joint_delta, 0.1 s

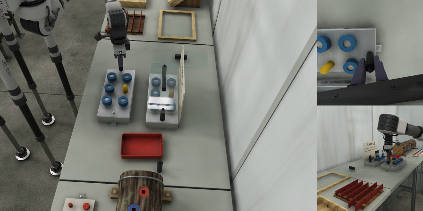R joints -86 103 88 139 80 82 98, 543 83 99, 0 0 -100, -48 87 0, 19. Torso joints 629. Base. Camera 988 -749 968, -18 60 -78, 94 34 4

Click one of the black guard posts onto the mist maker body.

R501495514503515494497482 B500500500
